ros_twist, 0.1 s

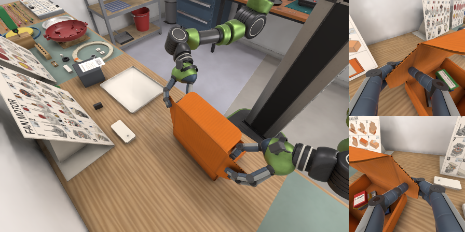R 668 -133 964, 74 46 -50, 53 -85 0, 2, tips 0 -5 144, 12 9 147, -12 20 146. L 670 131 963, 73 -46 -50, -53 -85 0, 11, tips 0 11 145, 12 -13 147, -12 -21 147. Base. Camera 882 162 1391, -35 -48 -80, -81 59 1

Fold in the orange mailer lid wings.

right_twist: {linear: {x: -0.021, y: 0.060, z: 0.000}, angular: {x: -0.06, y: 0.10, z: -1.10}}
right_gripper: {position: 0.000}
right_thumb: {thumb_x: 0.000, thumb_y: 0.000, thumb_z: 0.000}
right_index: {index_x: 0.000, index_y: -0.011, index_z: -0.009}
right_middle: {middle_x: 0.000, middle_y: -0.014, middle_z: -0.006}
left_twist: {linear: {x: -0.019, y: -0.060, z: -0.001}, angular: {x: 0.03, y: 0.07, z: 1.10}}
left_gripper: {position: 0.002}
left_thumb: {thumb_x: 0.000, thumb_y: -0.048, thumb_z: -0.030}
left_index: {index_x: 0.000, index_y: 0.057, index_z: -0.022}
left_middle: {middle_x: 0.000, middle_y: 0.056, middle_z: -0.019}
cmd_vel: {linear: {x: 0.000, y: 0.000}, angular: {z: 0.00}}
